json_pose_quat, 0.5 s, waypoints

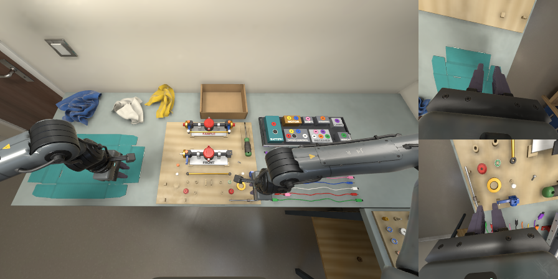R 291 -182 111, 0 0 -100, 100 -1 0, 20. L 348 331 172, 0 -1 -100, -100 1 0, 23. Base. Head 0 66. Camera 219 0 769, 41 0 -91, 0 -100 0
{"right": {"position": [0.291, -0.182, 0.111], "rotation": [0.001, -0.710, -0.704, -0.001], "gripper": 0.020}, "left": {"position": [0.348, 0.331, 0.172], "rotation": [0.003, 0.705, -0.709, 0.000], "gripper": 0.023}, "base": [0.000, 0.000, 0.000], "head": [-0.002, 1.152]}

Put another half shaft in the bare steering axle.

{"right": {"position": [0.251, -0.215, 0.073], "rotation": [0.001, -0.710, -0.704, 0.000]}}
